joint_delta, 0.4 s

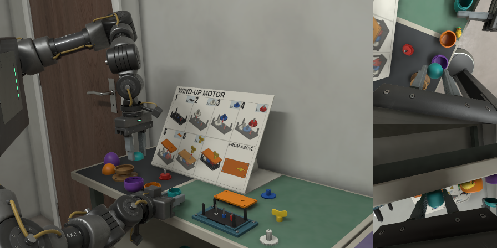R joints 28 44 -69 108 11 -8 43, 532 -105 827, 68 72 -17, -73 69 0, 38. L joints 106 7 -111 110 -67 8 -38, 450 53 911, 1 -1 -100, -77 -64 0, 38. Torso joints 704. Camera 404 -1105 1271, 17 96 -23, 98 -18 -6

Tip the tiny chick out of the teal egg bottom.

R496496498487502512496515 L506648471666499439460494
